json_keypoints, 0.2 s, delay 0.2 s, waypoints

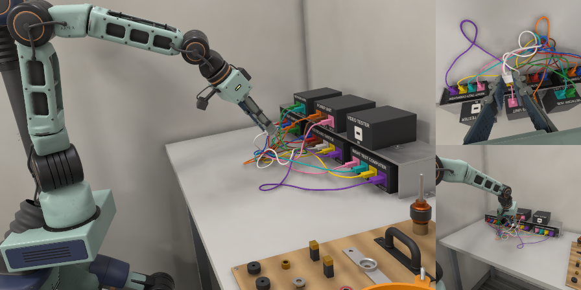R 577 38 141, 54 20 -82, -36 93 -1, 19. Base. Camera 464 -976 444, -2 95 -32, 99 -3 -14
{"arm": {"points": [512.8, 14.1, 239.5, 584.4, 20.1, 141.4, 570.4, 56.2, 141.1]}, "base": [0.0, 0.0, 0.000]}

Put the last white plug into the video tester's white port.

{"arm": {"points": [557.8, -39.6, 233.1, 628.8, -34.9, 136.0, 624.3, -14.5, 135.9]}, "base": [0.1, -0.5, 0.000]}
